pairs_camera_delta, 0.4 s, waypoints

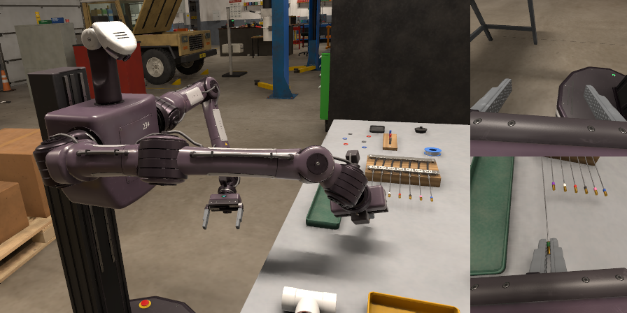R 311 134 916, 47 38 79, 88 -18 -44, 5. L -49 241 1368, -13 75 -65, -96 6 26, 110. Camera 1343, -5 -94 -34

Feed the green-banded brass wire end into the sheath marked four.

R: position x=+3 y=+0 z=+9 rotation rx=+0.5 ry=+0.3 rz=-0.9 grip=-4 | L: position x=+0 y=+0 z=+0 rotation rx=+0.0 ry=+0.0 rz=-0.1
